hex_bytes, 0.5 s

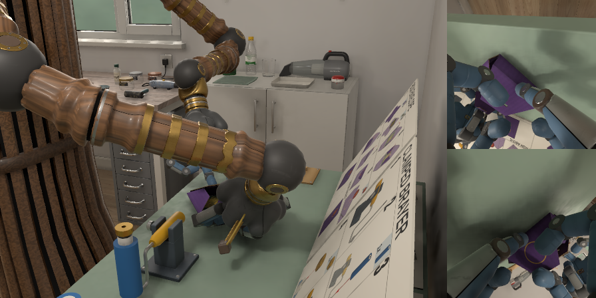R 14 462 817, -23 70 67, -23 -71 67, 14, tips 0 1 178, 34 0 133, 0 35 132, -34 0 132. L -38 440 972, 19 80 -56, -26 59 76, 15, tips 0 0 179, 34 0 132, 0 -34 132, -34 0 132. Base. Camera 475, -1 35 94, 100 2 0

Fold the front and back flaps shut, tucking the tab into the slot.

7FA8037FE97A803804EC48007FE8118008008008008008008008008008078748568DF8047FEEB7800800800800800800800800800800800800800800800
